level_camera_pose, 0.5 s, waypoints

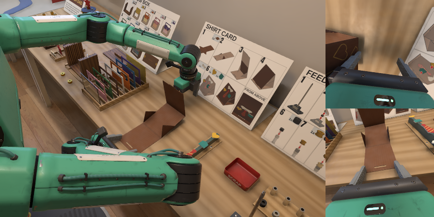R -129 735 593, 66 47 58, 66 0 -75, 85. L 103 704 812, 0 100 0, 74 0 67, 109. Base. Camera 751, 1 68 73, 100 -1 0
R468684398566547558566500425085 L526676453500600500574500567109 B500500500

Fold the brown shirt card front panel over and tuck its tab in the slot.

R468687398565550557566500425085 L519660444499600500574501567090
